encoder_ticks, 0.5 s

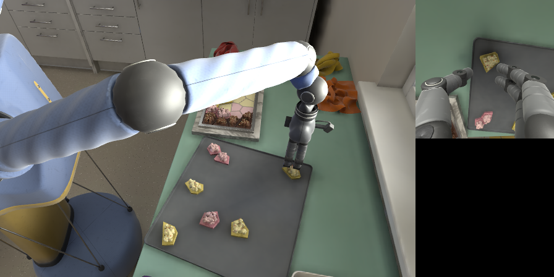R joints 121 16 -131 72 -68 37 -104, 943 -160 83, 0 1 -100, -39 -92 -1, 49, tips 0 -37 177, 15 34 178, -15 35 178. Torso joints 466. Base. Camera 634 -766 835, 3 69 -73, 100 -8 -3
3421,2232,554,2873,1274,2473,866,49,0,-37,177,15,34,178,-15,35,178,466,0,0,2048

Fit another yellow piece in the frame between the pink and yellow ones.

3394,2242,563,2848,1267,2452,799,49,0,-37,177,15,35,178,-15,35,178,465,0,0,2048
